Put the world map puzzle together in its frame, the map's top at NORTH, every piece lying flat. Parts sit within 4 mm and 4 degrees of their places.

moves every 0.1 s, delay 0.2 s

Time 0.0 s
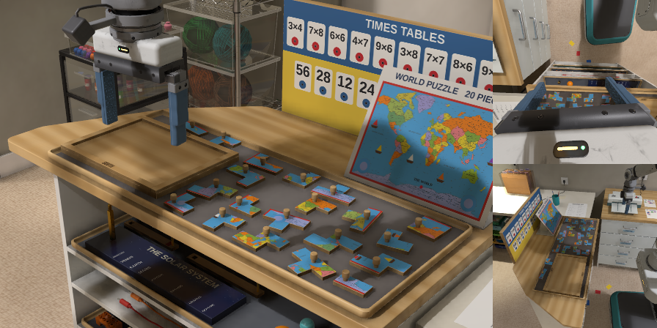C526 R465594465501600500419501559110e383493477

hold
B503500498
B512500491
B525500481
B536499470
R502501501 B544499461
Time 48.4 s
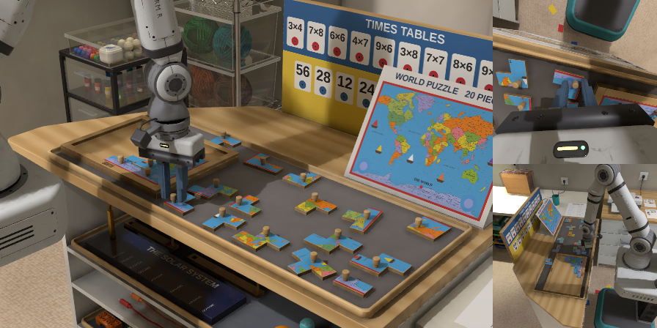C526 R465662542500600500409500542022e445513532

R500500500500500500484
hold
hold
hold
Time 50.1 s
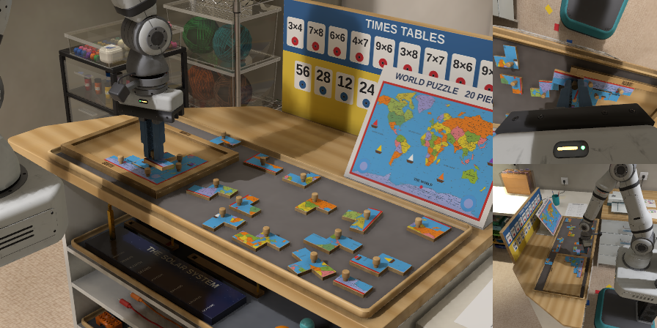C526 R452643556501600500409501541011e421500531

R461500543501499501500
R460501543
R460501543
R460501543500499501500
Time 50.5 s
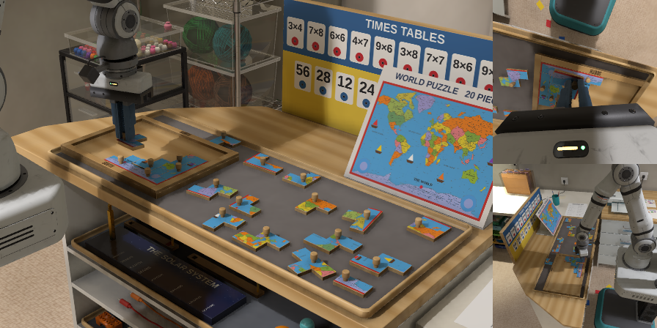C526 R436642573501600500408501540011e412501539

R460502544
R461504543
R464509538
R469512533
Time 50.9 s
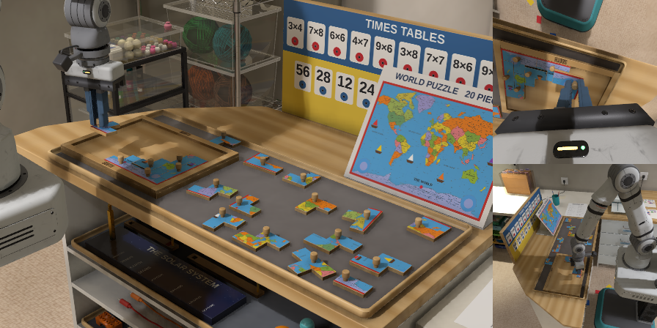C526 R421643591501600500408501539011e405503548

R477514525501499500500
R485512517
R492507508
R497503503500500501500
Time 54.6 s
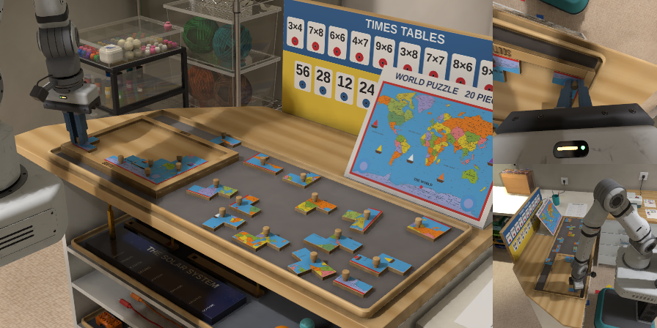C526 R410659602506599511407502536010e400513566

hold
R500499500
R500492500
R500484500
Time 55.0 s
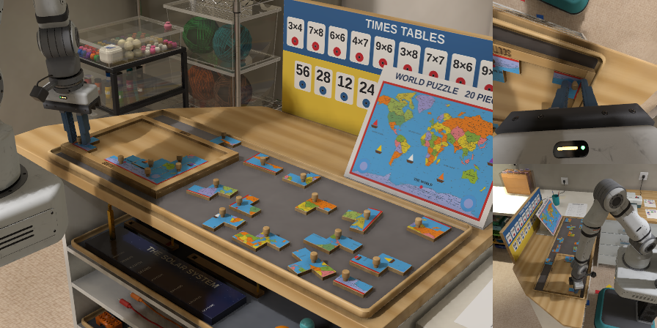C526 R410659602506599510407502536022e400513566

R503480496500501500500
R507482492500503500500
R517487484499506500500
R525491477499509501500
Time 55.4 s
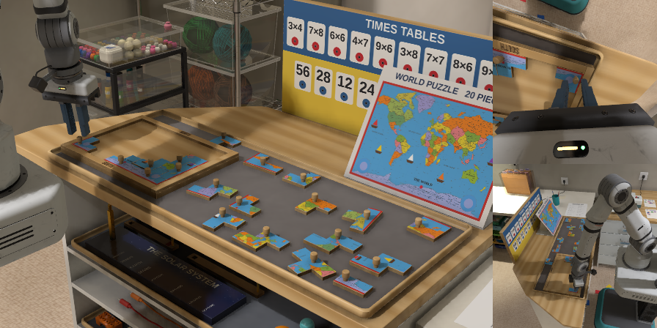C526 R411652601506599510407501538022e400509559

R534495468499512501500
R541498463500513501500
R545500459500513501500
R546500458499513501500
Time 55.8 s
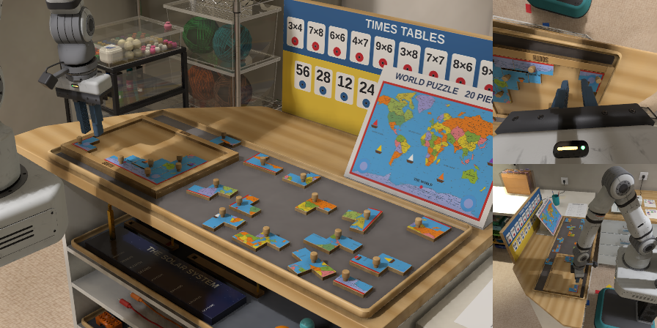C526 R423650589506599509414501551022e407505552

R545500458499513501500
R545499458499513501500
R546499457499513501500
R546500457499513501500
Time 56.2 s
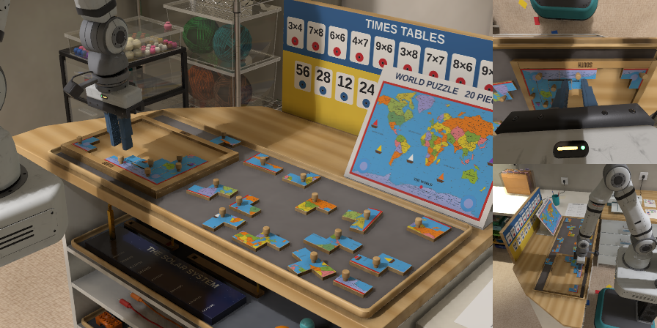C526 R441650572505600507424499565022e419504543

R546500458499513501500
R546500458499513500500
R546500458499513500500
R546501458498513501500
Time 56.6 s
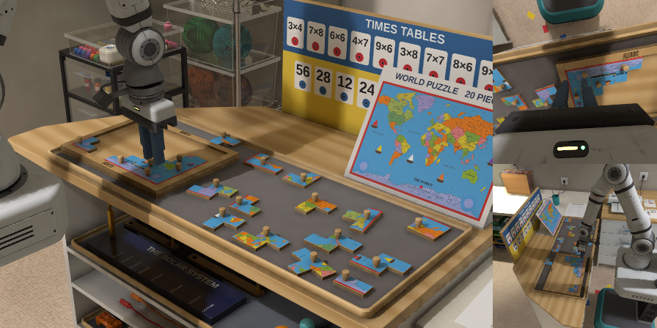C526 R459650555504600506437498578022e429504533

R545501458498513501500
R546500458499513501500
R546500457499513500500
R546500457499513501500
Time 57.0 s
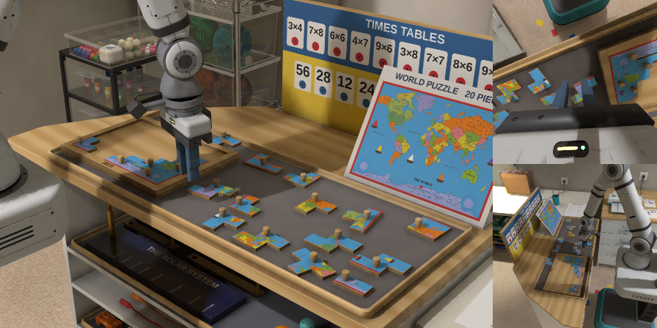C526 R477650538504600504452498588022e439507523

R546500458498513501500
R546500458498513501500
R546500458498513500500
R546500458499513501500
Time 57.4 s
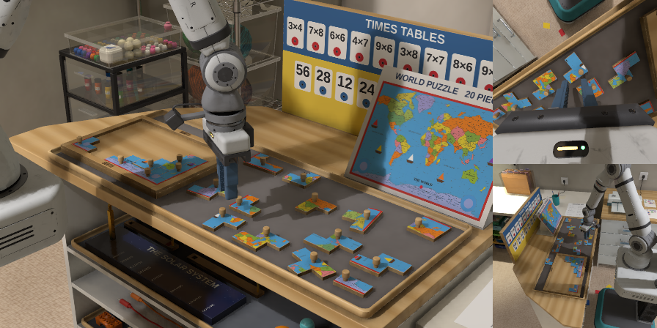C526 R495650521502600502469498595022e448511514

R546501459499513501500
R545502459499513501500
R541504462499513501500
R536505466499513501500
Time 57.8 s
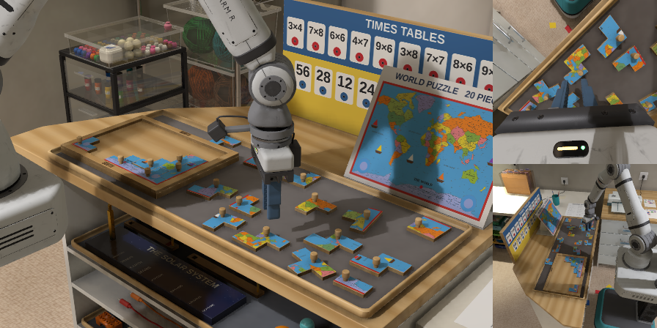C526 R513650504501600501487499599022e457517505

R527505475499511500500
R519505483499509500500
R509503491
R504502496
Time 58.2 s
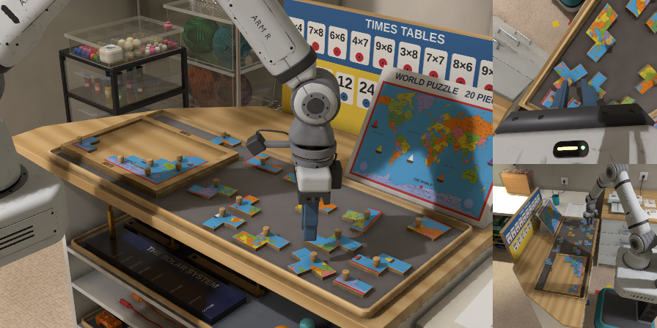C526 R525652493500600500503500600022e463524499

hold
hold
R499505499
R498512498
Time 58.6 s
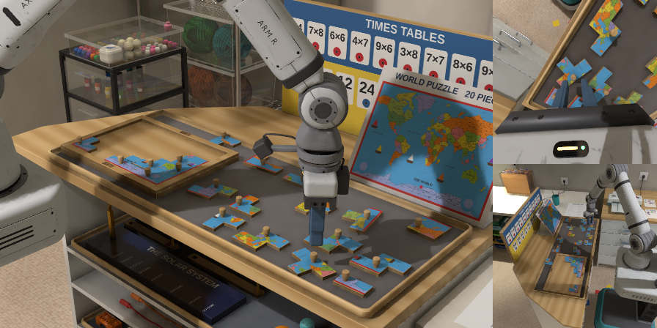C526 R526653492500600500504500600022e464525498

R499518498
R500519499
R500516500
R499511500500500500484
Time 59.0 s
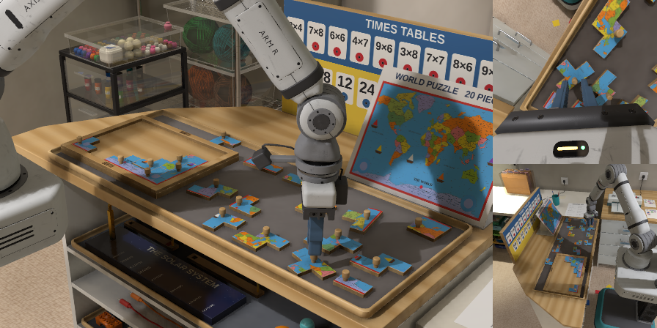C526 R525659492500600500504500600022e467528498

R500506500
hold
hold
hold
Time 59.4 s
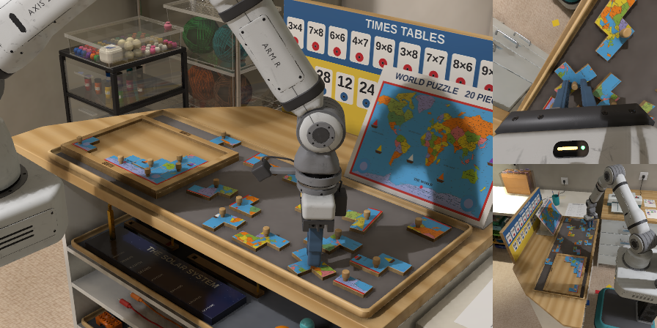C526 R525662492500600500504500600012e468530498

hold
R500498500
R499490500
R499480501
R496470505500497500500
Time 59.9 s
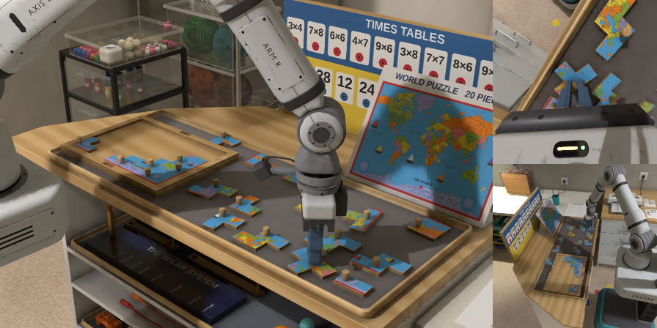C526 R525661492500600500504500600010e468530498

R492466511500493500500
R486468520500486500500
R479474529500481500500
R472481538500478500500
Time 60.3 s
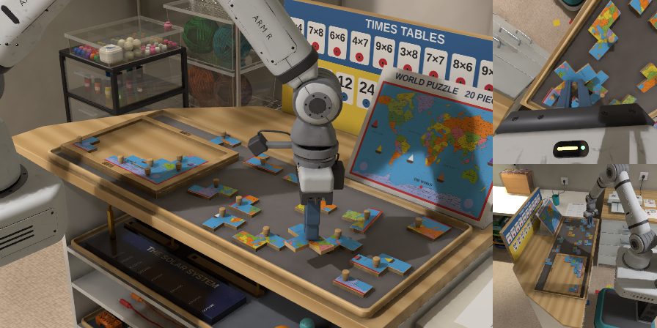C526 R522648496500600500494500600010e460521501

R467486545500476500500
R464492548500476501500
R464497549500476501500
R465500548500476501500
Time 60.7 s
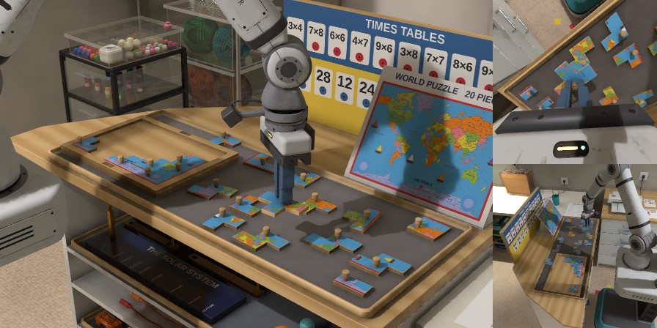C526 R510642513501600499463501593010e450512509

R465500548501475500500
R464499549501475500500
R464500549501476500500
R464500549500476501500
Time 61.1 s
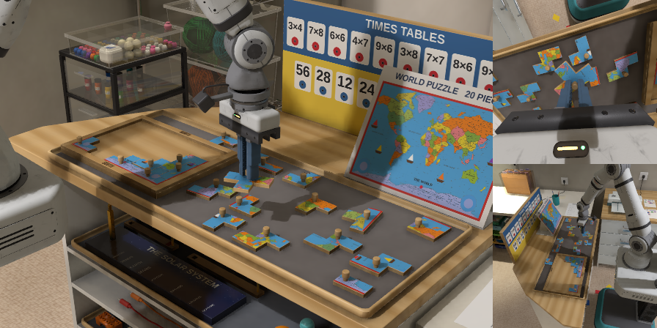C526 R496642533501600500434501575010e443508519

R465500548500476501500
R465499548501475501500
R464500548501475500500
R464500549501476500500
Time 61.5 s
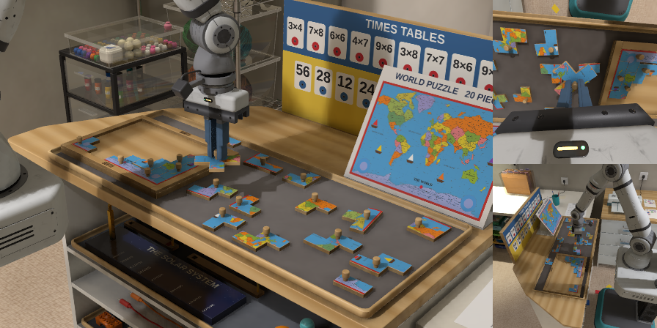C526 R482642552500600499413501549010e436506529

R464500549500476500500
R465501549501476501500
R466504548501475501500
R469508544501476501500
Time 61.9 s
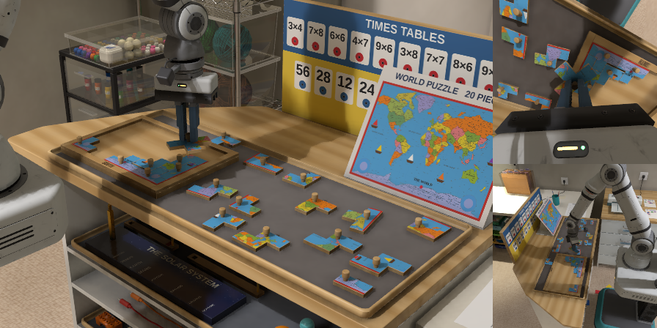C526 R468643572501600499401501516010e428506539

R473511538500476500500
R480513528501480500500
R487512519501486500500
R494507509501493501500
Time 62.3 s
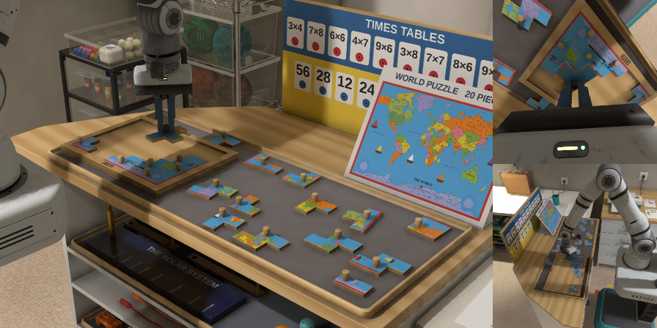C526 R457646587501600500401501484010e425509549

hold
R500500500500499500500
hold
hold
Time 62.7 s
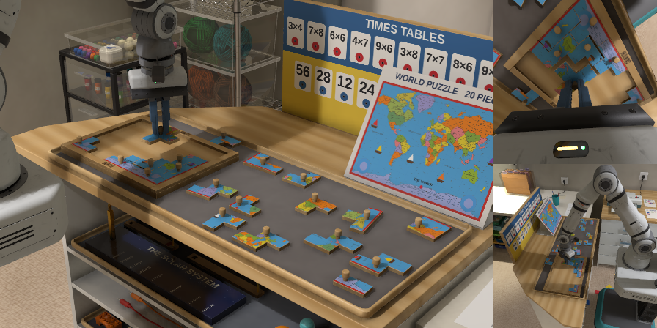C526 R455648589500600500403500478010e425510551

hold
R501509500500501500500
R501518500
R501522500
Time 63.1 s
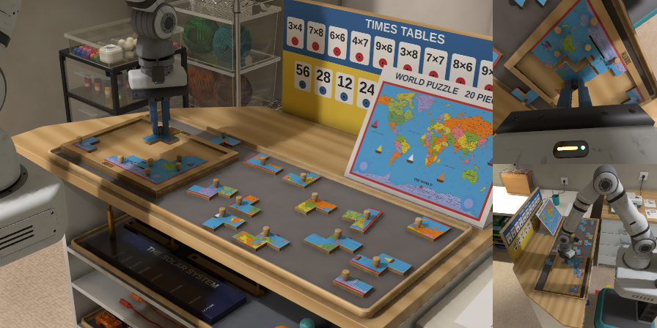C526 R455649589500600500403500478010e425511552

R500519500
R499515499
R500511500
R499506499
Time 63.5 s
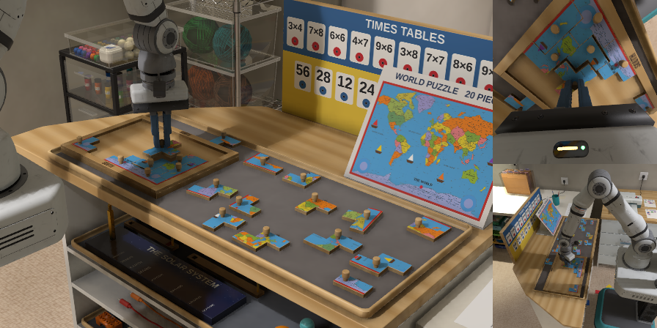C526 R455657589500600500402500478010e429516557

R498502498
R498500497
R498499498
R499500498
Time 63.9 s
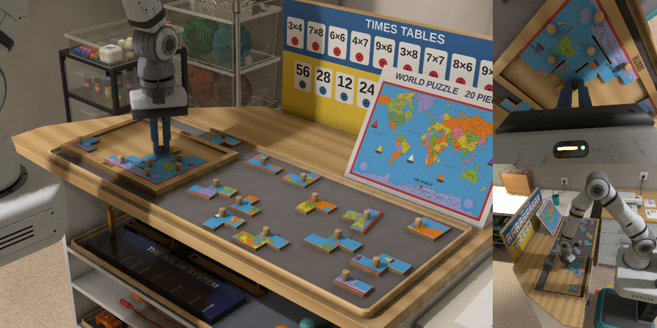C526 R455659589500600500402500478010e430517557

hold
R499500499
hold
hold
R499500499500500500512
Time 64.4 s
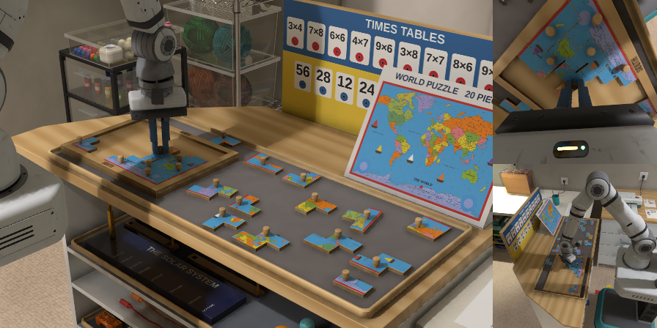C526 R454659588500600500402500478010e429516557

hold
hold
R500500500
hold
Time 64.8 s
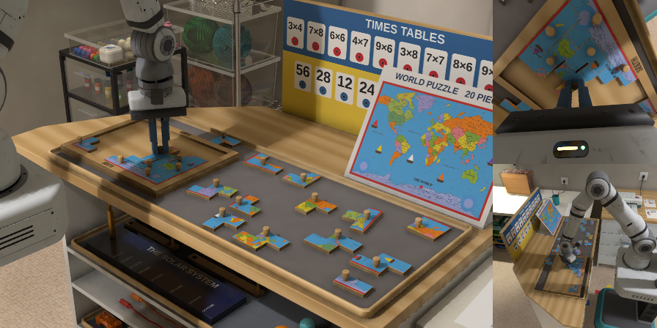C526 R454659588501600500402501478019e429516557

hold
R500494500
R500485500
R502479498
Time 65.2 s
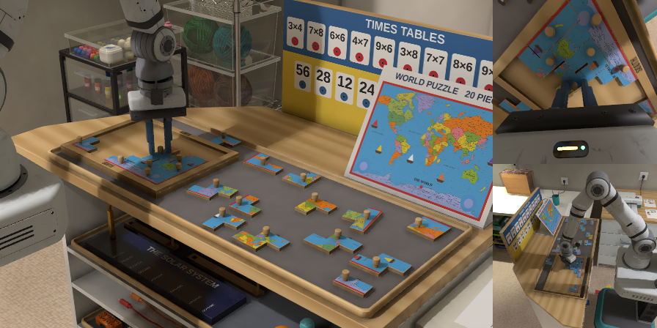C526 R454659588500600500402500478022e429516557

R507480496
R515485491
R525491486
R534495480
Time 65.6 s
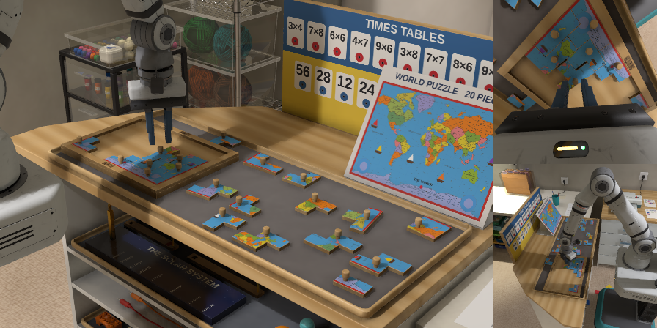C526 R456652587501600500402501478022e427512551

R542498476
R546499473
R548500471500501500500
R548500471
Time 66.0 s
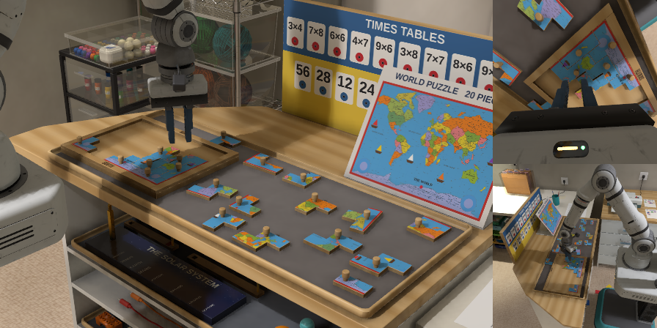C526 R470650579500600500402500478022e435512545

R548500471
R548500472
R548500472
R549500472
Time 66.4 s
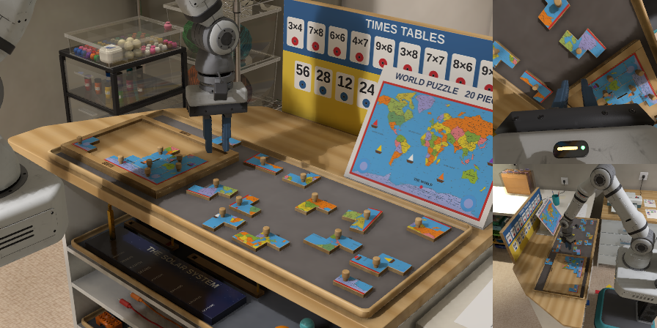C526 R489650567500600501402500479022e445516538

R549500471
R548500471
R548501471500501500500
R545503473
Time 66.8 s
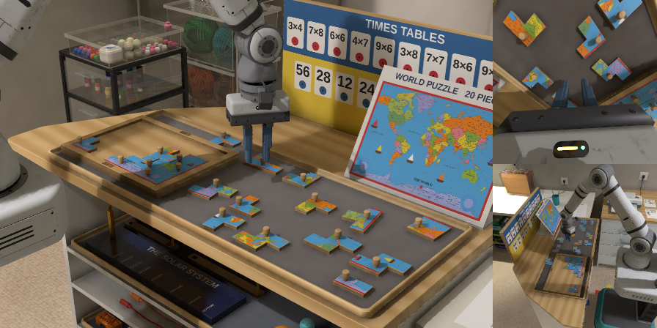C526 R509650556500600500402500479022e455521532

R540506477
R532507482
R523507487
R514505491
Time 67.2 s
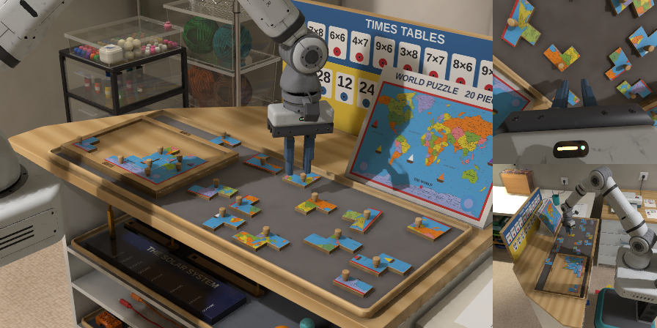C526 R526651545499600501402499480022e464528526

hold
hold
hold
hold
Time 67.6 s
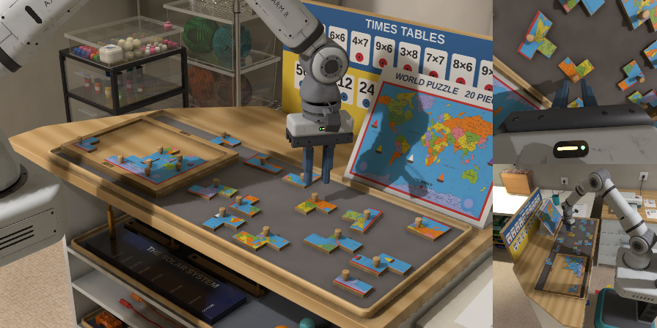C526 R531653542499600500402500480022e466530525

R499505500
R498511499
R498517499
R500518500
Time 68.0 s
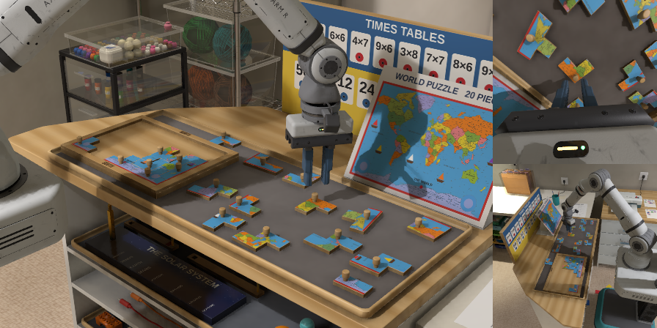C526 R530655542500600500402500480022e467531526

R500516500
R500512500
hold
hold
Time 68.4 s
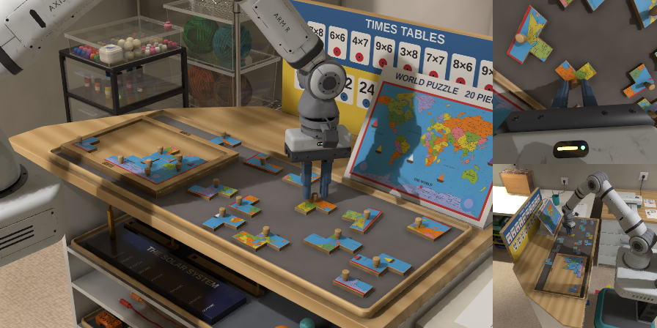C526 R530662542500600500402500480022e469535526

R500500500
R500500500500501500484
hold
hold
hold
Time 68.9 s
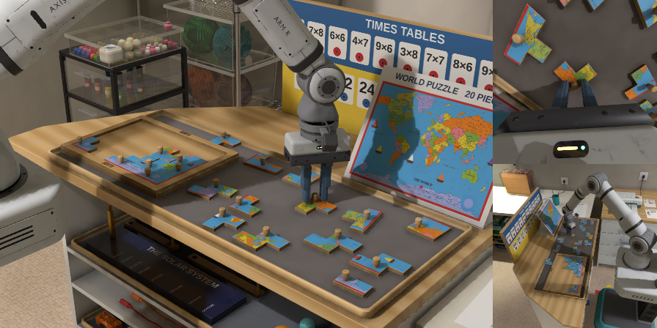C526 R530662542500600500402500480016e469535526

hold
hold
R500494500
R500485500
R497474502
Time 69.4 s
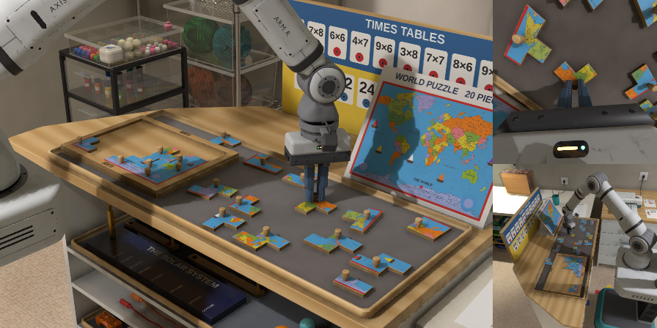C526 R530662542500600500402500481010e469535526

R493468505
R486467512
R478470519
R469476526
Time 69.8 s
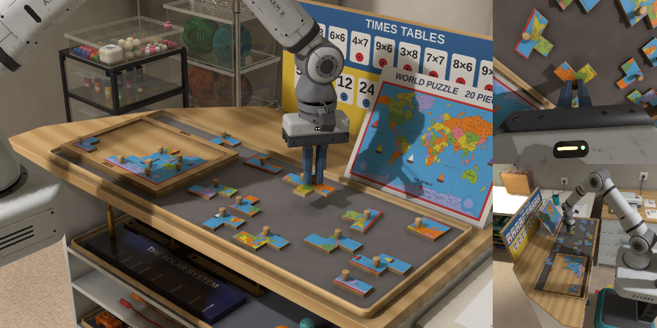C526 R528650544500600500402500481010e463527526

R462482532
R458489535500499500500
R456495537
R456499537
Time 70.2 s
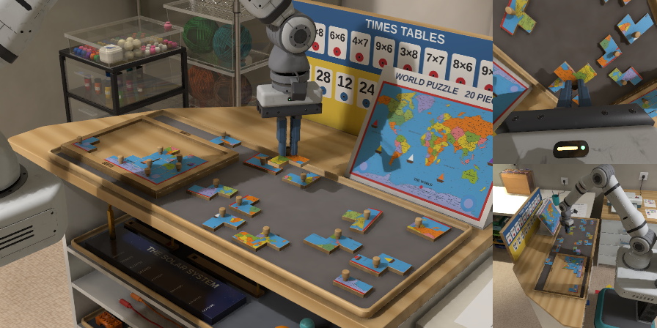C526 R514643556500600500402500480010e452519531

R456500537
R456500537
R456500536
R456500536
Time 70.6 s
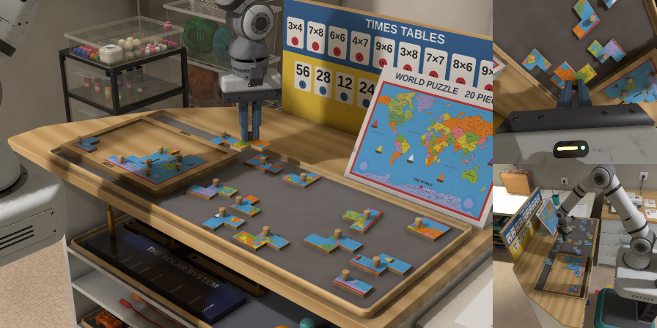C526 R496642571500600500402500480010e443514539

R456502537
R459506535
R463510531
R471512524
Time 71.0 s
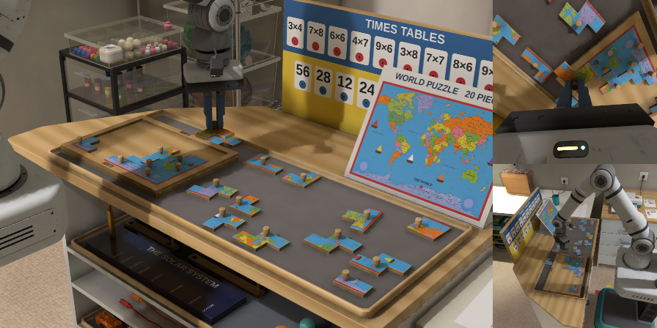C526 R479643586501600500402501480010e435513547

R479512517500500500500
R488509510
R495505504
hold
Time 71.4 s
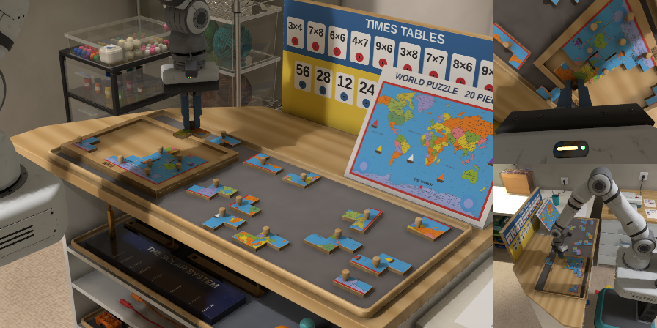C526 R470648594500600500402500480010e432515553

hold
R500509500
R500518500500501500500
R500523500
R500519500
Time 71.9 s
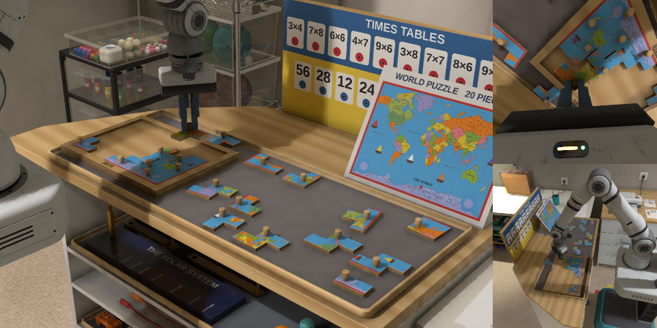C526 R469650594500600500402500480010e434517555

R500515499
R500511499
R499506499
R497502499
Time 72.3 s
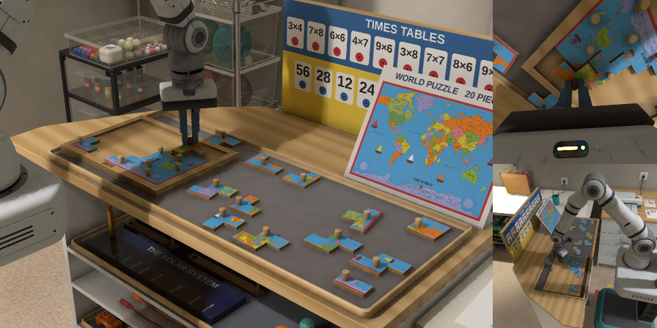C526 R470658594500600500402500481010e436521558

hold
R499500500500501500500
hold
hold
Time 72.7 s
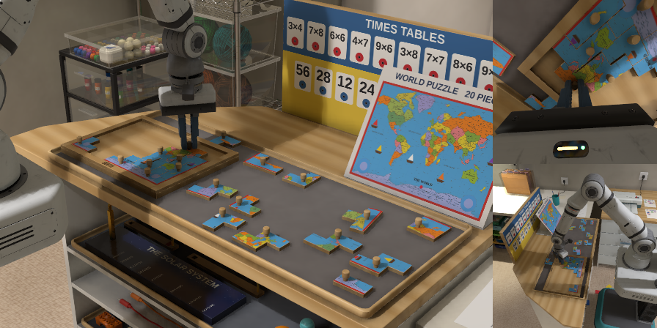C526 R469659594501600500402501480010e436521558

R499500499
hold
hold
R499500500500500500512
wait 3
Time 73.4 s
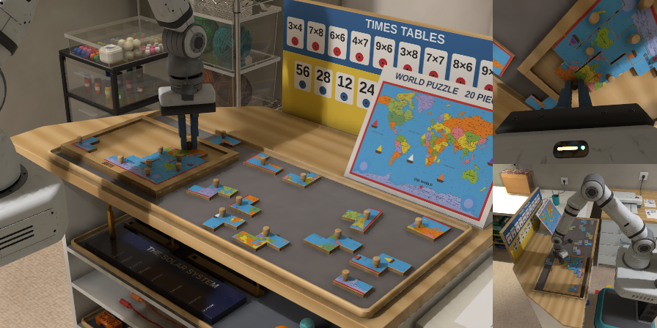C526 R469659594501600500402501481010e436521558

hold
hold
R500494499
R500485499
R503479499500498500500
